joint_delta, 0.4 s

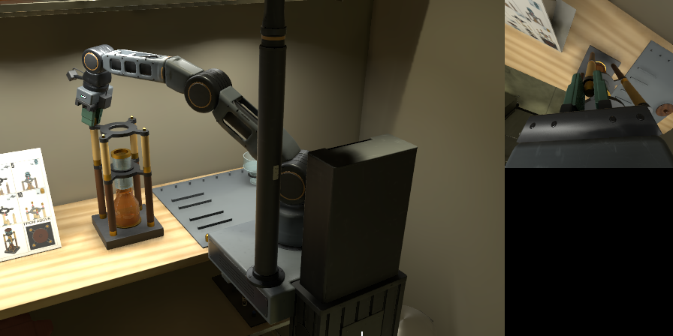R joints -35 46 43 0 75 0, 583 363 357, 23 16 -96, 57 -82 0, 17. Torso joints 588. Base. Camera -929 735 880, 78 -47 -41, -51 -86 2

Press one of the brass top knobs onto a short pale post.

R500500498500501500483 T499 B500500500
